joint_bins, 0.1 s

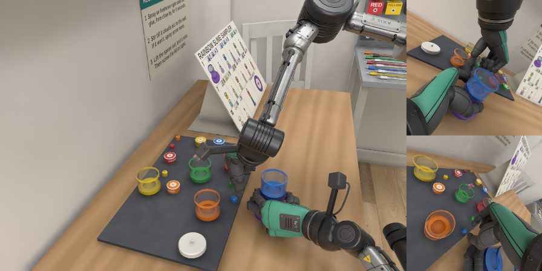R joints 120 17 -125 93 87 -92 147, 525 -124 59, 0 -1 -100, 25 -97 1, 9, tips 15 29 124, 15 62 125, 7 44 74, -10 41 66, -22 39 59. L joints 38 34 -68 116 -10 -32 128, 446 -114 39, 9 -93 -37, -99 -10 2, 39, tips 15 -16 124, 25 -68 125, 6 -73 125, -10 -44 55, -22 -42 51. Torso joints 193. Base. Camera 536 456 558, 9 -84 -53, -100 -7 -4

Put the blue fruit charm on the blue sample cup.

128 128 128 128 128 128 128 29 128 125 129 128 132 129 128 128 129 128 127 129 128 128 129 128 128 128 128 128 128 128 65 128 128 128 128 128 128 128 128 128 128 128 128 128 128 128 128 128 128 128
